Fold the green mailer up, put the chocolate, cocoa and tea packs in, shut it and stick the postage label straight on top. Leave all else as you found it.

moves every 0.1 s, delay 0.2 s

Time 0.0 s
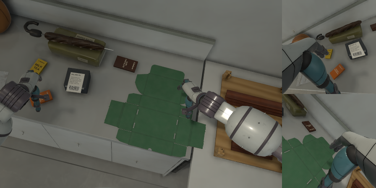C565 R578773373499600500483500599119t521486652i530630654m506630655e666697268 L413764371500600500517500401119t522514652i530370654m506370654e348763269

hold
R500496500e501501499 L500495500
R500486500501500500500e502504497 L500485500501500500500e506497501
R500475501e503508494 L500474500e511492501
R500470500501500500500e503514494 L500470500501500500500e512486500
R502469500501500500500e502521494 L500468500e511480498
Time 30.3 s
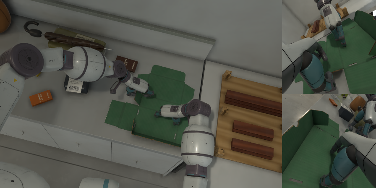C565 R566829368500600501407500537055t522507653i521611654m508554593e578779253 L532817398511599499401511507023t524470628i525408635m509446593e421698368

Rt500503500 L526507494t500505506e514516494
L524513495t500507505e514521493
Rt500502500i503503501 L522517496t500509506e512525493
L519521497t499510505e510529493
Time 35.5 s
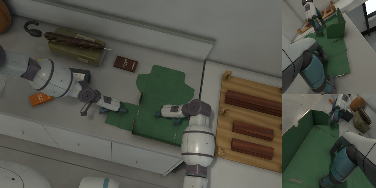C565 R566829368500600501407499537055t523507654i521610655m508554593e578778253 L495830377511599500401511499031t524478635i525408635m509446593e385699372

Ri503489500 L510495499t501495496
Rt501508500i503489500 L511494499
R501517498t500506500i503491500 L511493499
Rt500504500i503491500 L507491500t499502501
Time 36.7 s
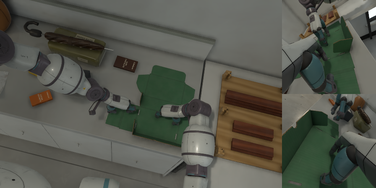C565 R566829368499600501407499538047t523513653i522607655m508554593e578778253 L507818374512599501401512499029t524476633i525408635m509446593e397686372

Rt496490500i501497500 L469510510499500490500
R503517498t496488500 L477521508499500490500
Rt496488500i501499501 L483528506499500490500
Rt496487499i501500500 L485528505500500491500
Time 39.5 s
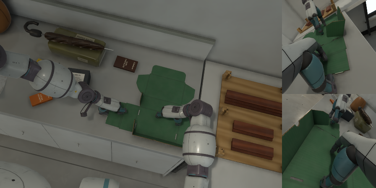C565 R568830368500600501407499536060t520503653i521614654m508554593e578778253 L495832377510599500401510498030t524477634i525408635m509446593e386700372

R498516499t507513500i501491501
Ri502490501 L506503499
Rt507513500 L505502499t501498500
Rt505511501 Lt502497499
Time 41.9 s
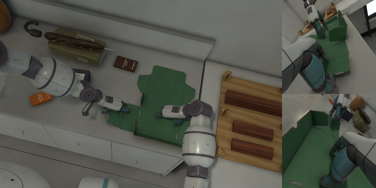C565 R567829368499600501407499538054t522506654i521607655m508554593e578778253 L498826376511599500401511499028t525475632i525408635m509446593e389694372

Rt499503500 L520487496
Ri502501500 L523489495
Rt498502500i502501500 L526492494
Ri502502500 L522495495500500499500t500499501
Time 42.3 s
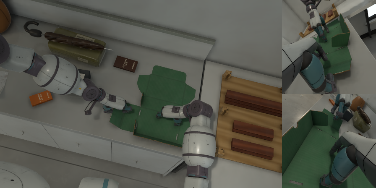C565 R567829367499600501407499538053t522507653i521607655m508554593e578778253 L503819375511599500401511499028t524475631i525408635m509446593e395687372

R502516498t498501500i502502500 L499498502500500495500
R503516498 L476496508500500491500t500501502
Rt498497500 L467505510499500489500t500501501
R500516499t498495500 L474517508499500489500t500502501
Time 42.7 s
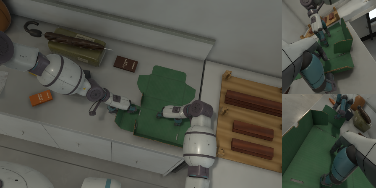C565 R568829367500600500407500538052t522511653i522612654m508554593e579778253 L504817375517599501401517499027t524474633i525408635m509446593e387690372

Rt498495500 L482527506499500490500
Rt498496500 L486528505499500490500t500502500
Rt497495500 L488522504500500492500
Rt497494499i501500501 L493513503500499496500
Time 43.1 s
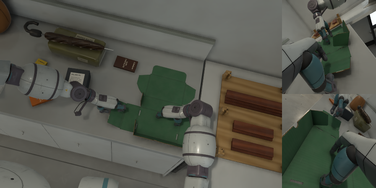C565 R568829367500600500407500538053t522509653i522610654m508554593e578778253 L495825377531595500405531499029t524476634i525408635m509446593e359722364

Rt497493499
Rt497494499i501501501 L503502501
hold
R501516498t498495500
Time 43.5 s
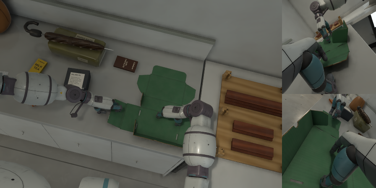C565 R568829367499600501407499537056t521506653i522610655m508554593e578778253 L493827378534594501406534499029t524476633i525408635m509446593e354730359

Ri501501500
L501503501
Rt499495500
hold
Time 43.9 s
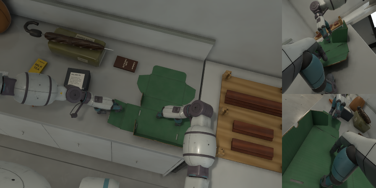C565 R568829367499600501407499537056t521505653i521610655m508554593e578778253 L492828378534594501406534498029t524476633i525408635m509446593e354730359

Ri501502500
hold
L505502499500502500500
Rt500494500 L518504491500506500500
L530503483500510500500
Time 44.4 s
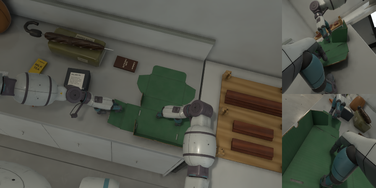C565 R568829367500600501407499537056t521506653i521610655m508554593e578778253 L493828377534594501406534499029t524476633i525408635m509446593e354731359

L532491484500508501500
L528477491500504501500
R502516498499500499500 L525467495
Rt500495499i501502500 L525467493499501500500
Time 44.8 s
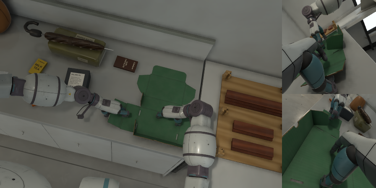C565 R568829367500600501407499537056t521505654i522610654m508554593e579778253 L505823372534594498406534509030t524477633i525408635m509446593e364729362

L529469493
Ri501502501 L534473492
L538478491
Rt501496500 L541484490t500499500
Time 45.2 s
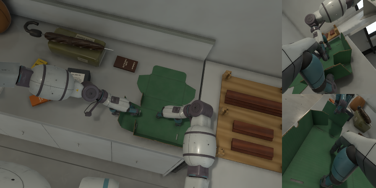C565 R568830367499600501407499538058t521504653i522611654m508554593e578778252 L516810368534594497407534510030t524477633i525408635m509446593e375714369

L543492490
Rt501497500 L544500489t500498499
L544506490
L539510491
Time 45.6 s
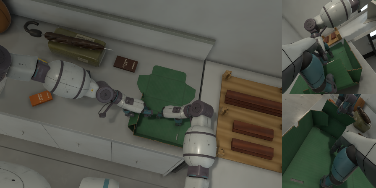C565 R568829367499600501407499537058t521504653i521611655m508554593e578778252 L533805364534594496407534510029t524476633i525408635m509445593e394706371

Rt502497500i501502499 L524508495
R500511499t502494500i501505499 L505503501
R500492499 L485495507t501501501
R499470499i501505500 L470491510
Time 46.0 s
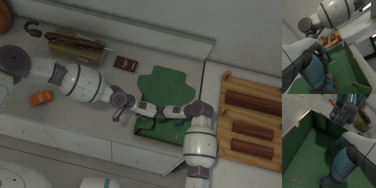C565 R568830367500600501407499537058t521504653i521612654m508554593e579778252 L544807361534594496406534510028t524475633i525408635m509446593e405706370

R500452500500502499500t500501500i500501500 L463491511
R500454495500506500500t499503500i499496500 L460496510
R504466487501511501500t499507500i499492500e503497480 L460502508
R509478482502515501500t499509500i499489500 L466500508500500501500
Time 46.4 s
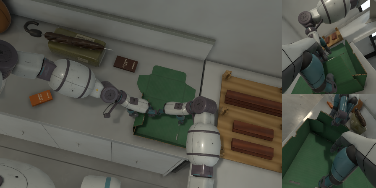C565 R568813367500600501409500541064t522500653i522615654m508554593e583774251 L529803366534594497407534510029t525476633i525408635m509446593e390703372

R512490478502516501500t500510500i500489495 L482491504502501505500e496471502
R513498477502515502500t500510495i501489489 L498480500504502509500
R515503475502514502500t502511487i503490484 L511476498506502512500
R517506472502516501500t502510484i503491486 L520479497507502514500
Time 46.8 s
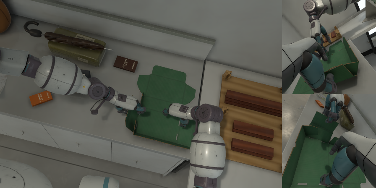C565 R573806359499600504420497560044t522512652i522599649m508554593e582775237 L520799368529596500405529512029t525476634i525408635m509446593e387691372

R517506471502518501500t502506487i502497492 L528483498508502516500
R516506470502518501500t501505491i501497497 L534489498509502516500
R516505470502518501500t500506495i500497499 L530495498508501513500
R516505470503518501500t500504498 L516500498
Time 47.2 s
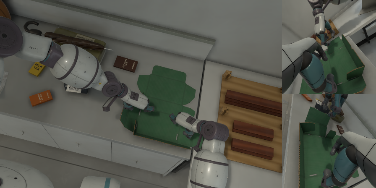C565 R580808347499600508437493578030t524523635i525592635m508554593e575778220 L530791368509599510402507517029t525476634i525408635m509446593e419660365

R515504471503518501500e469512467 L504500500502500502500
R514504472502518501500t500497502e468511470
R511502477502514500500t500501500e474508477
R507502488501507500500
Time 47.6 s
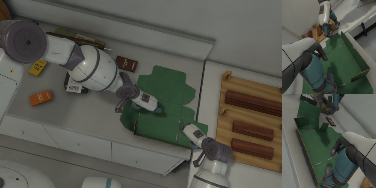C565 R588809335499599512461489591025t524526634i525589635m508554593e562783205 L533791368502599514401500517029t525476634i525408635m509446593e431654359

hold
R501501501
hold
hold
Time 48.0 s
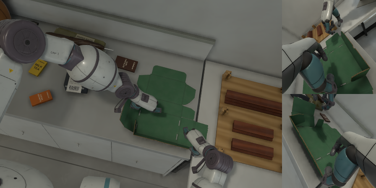C565 R590810332499599513467487593023t524528633i525589635m508554593e559784202 L534790368502599514401500517029t525476634i525408635m509446593e431654359

hold
R499501500 L499500498
R499502500 L499500498
R499501500
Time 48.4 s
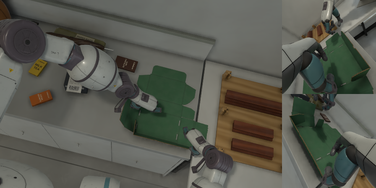C565 R589810332500599513466488593023t524528633i525589635m508554593e559784202 L533791368503599514401500517029t525476634i525408635m509446593e431654359

hold
hold
hold
Lt500501501i499498503m500500501
Lt500507510i499490513m499498516
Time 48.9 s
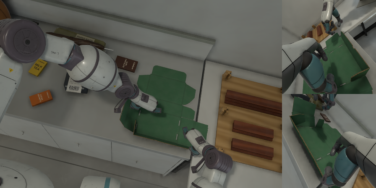C565 R589810332500599513466488593023t524528633i525589635m508554593e559784202 L533790368502599514401500517029t525476634i525408635m509446593e431653359

Lt501520518i501476519m498485540
Lt499530517i505469514m497449556
Lt500530508i506475505m498436543
Lt497518501m499447520
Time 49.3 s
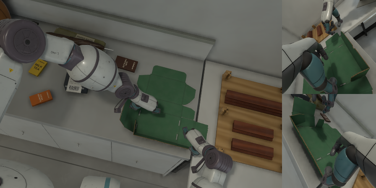C565 R589810332500599513466488593023t524528633i525589635m508554593e559784202 L533791368502599514401500517069t525496651i525382654m507430635e431653359

Lm500469503
Lm500485499
Lt499501500m500492499
L506496503501499497500
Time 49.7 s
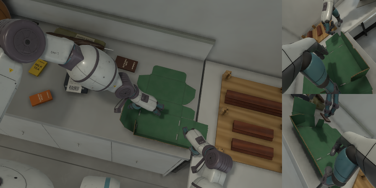C565 R589810332500599513466488593023t524528633i525589635m508554593e559784202 L533791367502599514401500517119t522513652i530370653m506373655e431653359

L515490508503498491500
L521486511504497487500
L523485511504496486500
L517489509503497490500e496506503
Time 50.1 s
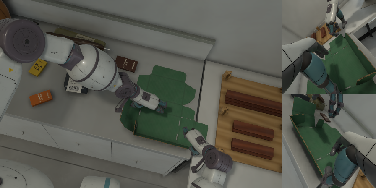C565 R589810332500599513466488593023t524528633i525589635m508554593e559784202 L539787371513598518402510515119t522514652i530370653m506370654e430654360

L508495504502499495500
hold
hold
hold
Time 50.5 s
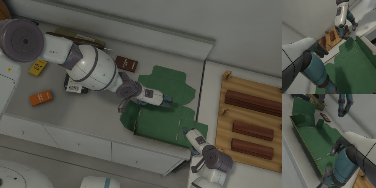C565 R589810332500599513466488593023t524528633i525589635m508554593e559784202 L544784373521595521403519513119t522514652i530370653m506370654e429655360

Le497503502
Le493507505
Le491509506
Le491509506
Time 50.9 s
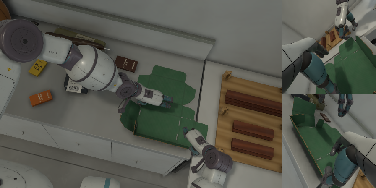C565 R589810332500599513466488593023t524528633i525589635m508554593e559784202 L544784373521595522403519513119t522514652i530370653m506370654e428656361

Le491508506
Le492509506
Le492508505
Le493507504
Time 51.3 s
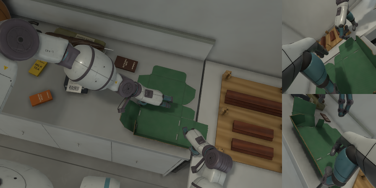C565 R589810332500599513466488593023t524528633i525589635m508554593e559784202 L544784373521595521403519513119t522514652i530370653m506370654e424660364

Le493509504
Le493509504
Le492508504
Le493510505
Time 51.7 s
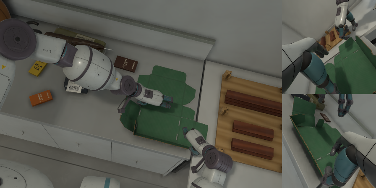C565 R589810332500599513466488593023t524528633i525589635m508554593e559784202 L544784373521595522403518513119t522514652i530370653m506370654e421663365

Le492510505
Le492510504
Le492510504
Le491512504
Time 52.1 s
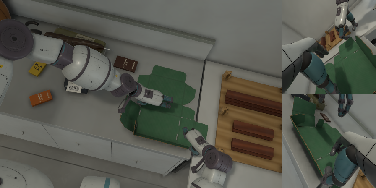C565 R589810332500599513466488593023t524528633i525589635m508554593e559784202 L544784373521595521403518513119t522514652i530370653m506370654e418667367

Le490514505
Le489515505
Le488518506
L501500500e486522506
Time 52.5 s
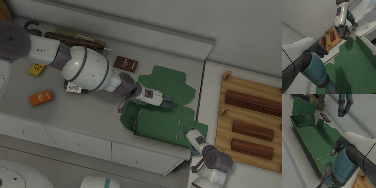C565 R589810332500599513466488593023t524528633i525589635m508554593e559784202 L544784373521595521402518513119t522514652i530370653m506370654e414672368

Le484526506
Le482531506
Le480537506
Le479544504
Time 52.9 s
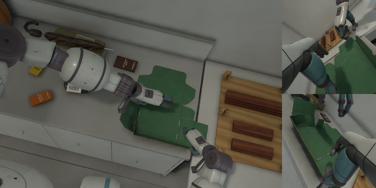C565 R589810332500599513466488593023t524528633i525589635m508554593e559784202 L544784373521595521402518513119t522514652i530370653m506370654e408682371

L500500500e479549502
Le481550499
Le487535498
hold
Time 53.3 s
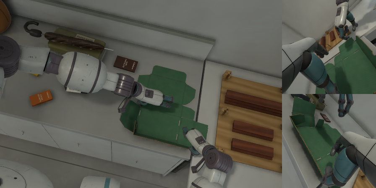C565 R589810332500599513466488593023t524528633i525589635m508554593e559784202 L544784373520596521402518513119t522514652i530370653m506370654e399701371

hold
hold
hold
Le498505500
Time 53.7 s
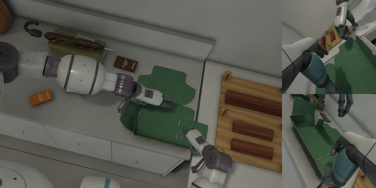C565 R589810332500599513466488593023t524528633i525589635m508554593e559784202 L544784373521595521402518513119t522514652i530370653m506370654e398705371

Le494520498
Le492533495
Le492539493
Le493539491
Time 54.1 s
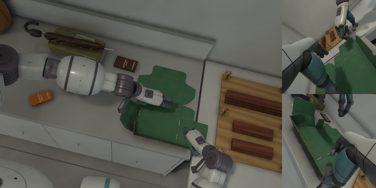C565 R589810332500599513466488593023t524528633i525589635m508554593e559784202 L544784373521596521402518513119t522514652i530370653m506370654e396712370

L500501499e494541490
Le496540488
Le498540486
Le500539485
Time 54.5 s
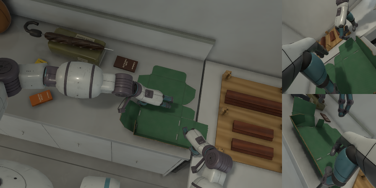C565 R589810332500599513466488593023t524528633i525589635m508554593e559784202 L544784373521596521402518513119t522514652i530370653m506370654e394729366

Le501538483
Le503538482
L501499500e505536480
Le507537479
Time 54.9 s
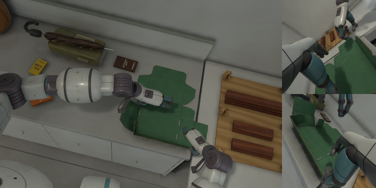C565 R589810332500599513466488593023t524528633i525589635m508554593e559784202 L544784373521595521403519513119t522514652i530370653m506370654e395745359

Le508535478
Le510534476
Le512532475
Le514531474
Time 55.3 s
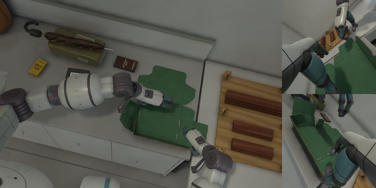C565 R589810332500599513466488593023t524528633i525589635m508554593e559784202 L544784373521596521403519513119t522514652i530370653m506370654e398760350

Le515530473
Le517528472
Le518526471
Le520524470
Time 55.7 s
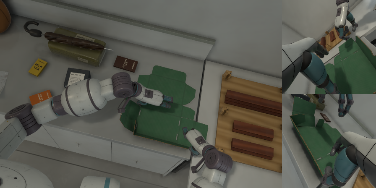C565 R589810332500599513466488593023t524528633i525589635m508554593e559784202 L544784373521596521403519513119t522514652i530370653m506370654e405773338

Le515516478
hold
hold
hold
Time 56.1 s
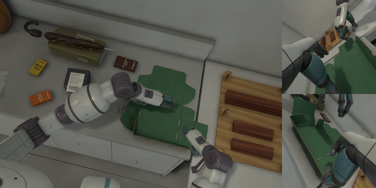C565 R589810332500599513466488593023t524528633i525589635m508554593e559784202 L544784373521595521403519512119t522514652i530370653m506370654e411780330

R502509499501507500500 L509517498499501503500t500496501i500502500m500502500e498489513
R503517497502513501500 L518535496498502505500t500493501i500505501m500506500e497476526
R503521497503515501500 L518544497498502506500t500490501i500508501m500509500e498470531
R502521499503516501500 L514545498498502507500t500489501i500509501m500511501e500469530
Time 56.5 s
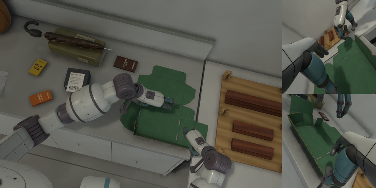C565 R590813331500599514475487596023t524528633i525589635m508554593e554786201 L547791372517597520402515514118t522511652i530373654m506372654e411775335

R500521499503516501500 L509547499497502507500t500490500i500510500m500511500e503469527
R500521499503516501500 L505547500497502506500t499493500i500510500m500511500e505469524
R500521500502515500500 L502546501497502506500t499495500i500510500m500511500e507469521
R500522500502515500500 L500545501497501506500t500494500i500505500m500505500e511473516
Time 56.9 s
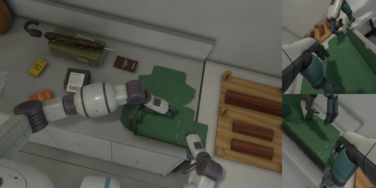C565 R590822331501598517498483598023t524528633i525589635m508554593e540793200 L552810371508598516401505516092t522498653i530386655m506386654e412762346

R500522499503516501500 L500537501t500497500i500504500m500505500e509486507
R501519500503514501500t500501500i500498500e471509502 L500526500t500497500i500503500
R504510504501502500500i500499500e506497496 L499521499t500501500i500499500m501500500
R508500509500489499500t501505499i501495499m500500498 L499519500t500493500i500504500m500502500
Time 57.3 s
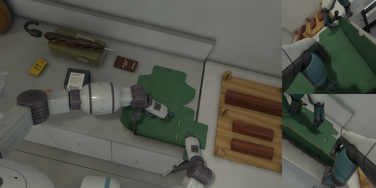C565 R590831331503598520519480596023t524528633i525588635m508554593e526799202 L552826372502599514401500517080t521493653i529392655m506393654e416755350

R509496512500482499500t501510497i502491497m500499496 L499517501t501484499i500509500m500505499
R507498514500481500500t501510497i502490497 L499517501t502477499i501514500m500508499
R504497516500481501500t499497501i499502501m500501502 Lt502477499i501513500
R502495517500481501500t499493502i499502503m500501504 Lt503482499i502510500m500502500
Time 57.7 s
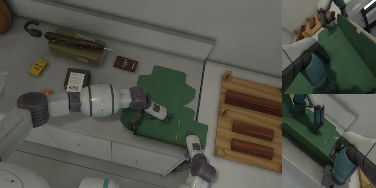C565 R593830335501598521499479598010t525536631i527579632m509553589e542793202 L552827371504599513401501517074t519491653i528395654m506398654e416756349

R500495517500481501500i499500503 Lt503490500i502507500m500498501
R497495516500481501500t500503499i501495499m500500499e530490518 Lt503495500i502505500m500497500
R496495517500481501500t501513496i502489495m500500496 Lt503498500i502504500m500496500
R495495517500481501500t502520493i503484491 L498517502t503499500i502503500m500497500
